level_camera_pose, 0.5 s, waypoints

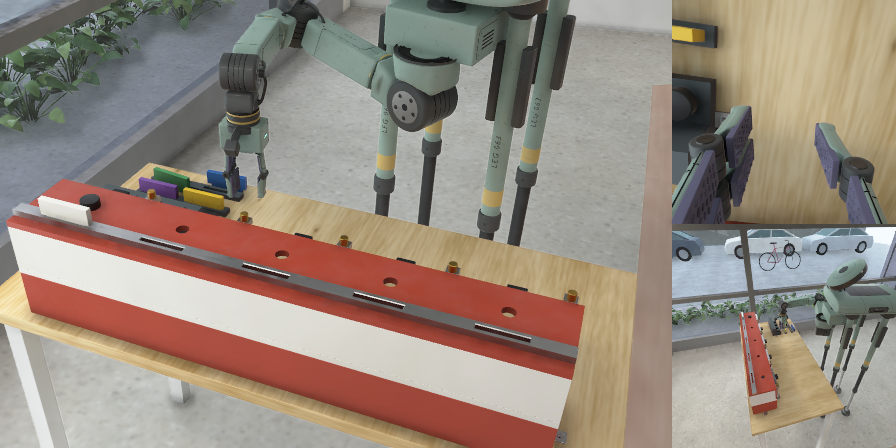R -160 795 1294, 1 100 0, 97 -1 -22, 46. Base. Camera 1679, 1 56 83, 100 -2 0
R460699574501600500597499478046 B500500500

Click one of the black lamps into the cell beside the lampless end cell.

R433709579500600500593500464046
